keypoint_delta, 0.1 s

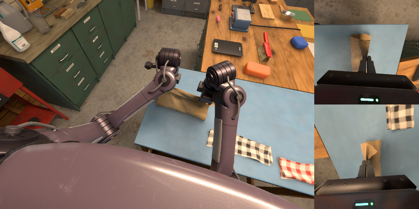R 214 490 331, 10 97 23, -37 25 -89, 2. L 61 490 401, 9 97 24, 37 -25 89, 2. Base. Camera 1517, 0 86 52, 100 0 0

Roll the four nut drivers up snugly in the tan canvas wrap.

R501502504502499504498501496 L501502504501499503498501495 B500500500
